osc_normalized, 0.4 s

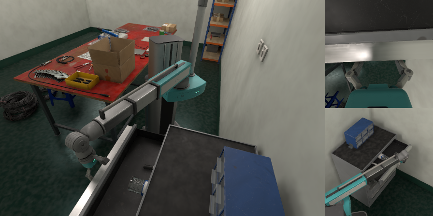R 445 -690 55, 18 18 -97, 71 -71 0, 70. Camera 925 -670 774, -66 41 -63, 48 87 6

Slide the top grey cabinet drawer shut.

[0.336, 0.337, 0.002, 0.000, 0.000, 0.000, -1.00]
